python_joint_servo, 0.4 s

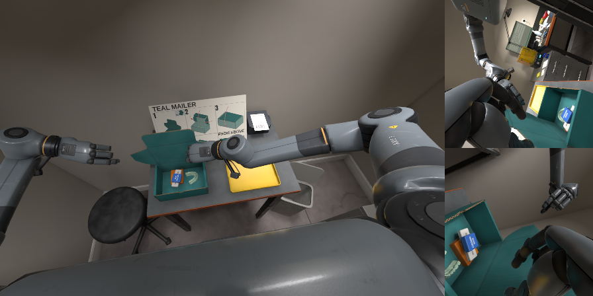R joints 55 52 -97 107 -31 -12 55, 469 41 1034, 55 21 -81, -8 98 20, 15, tips 17 24 123, 25 68 124, 6 44 75, -13 40 66. L joints 8 54 -7 70 -63 96 42, 469 330 1096, 32 -50 -81, 48 82 -32, 17, tips 17 -23 123, 26 -69 125, 6 -44 75, -13 -40 67. Torso joints 875. Base. Head -9 57. Camera 120 -12 1616, 53 -8 -84, -15 -99 0
right.servo_j([0.951, 0.912, -1.688, 1.869, -0.547, -0.217, 0.965])
right.gripper.move(0.015)
right.move_thumb(0.017, 0.024, 0.123)
right.move_index(0.025, 0.068, 0.124)
right.move_middle(0.006, 0.044, 0.075)
right.move_ring(-0.013, 0.040, 0.066)
left.servo_j([0.132, 0.940, -0.121, 1.220, -1.101, 1.680, 0.725])
left.gripper.move(0.017)
left.move_thumb(0.017, -0.023, 0.123)
left.move_index(0.026, -0.069, 0.125)
left.move_middle(0.006, -0.044, 0.075)
left.move_ring(-0.013, -0.040, 0.067)
torso.move(0.875)
base.move(0.000, 0.000, 0.000)
head.move(-0.152, 1.000)

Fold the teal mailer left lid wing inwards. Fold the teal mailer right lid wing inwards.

right.servo_j([0.848, 1.110, -1.378, 1.734, -0.494, 0.579, 0.795])
right.gripper.move(0.016)
right.move_thumb(0.017, 0.023, 0.123)
right.move_index(0.025, 0.069, 0.125)
right.move_middle(0.006, 0.044, 0.076)
left.servo_j([0.210, 0.896, -0.176, 1.202, -1.127, 1.638, 0.763])
left.move_index(0.025, -0.069, 0.125)
left.move_middle(0.006, -0.044, 0.076)
left.move_ring(-0.013, -0.040, 0.066)
head.move(-0.150, 0.999)
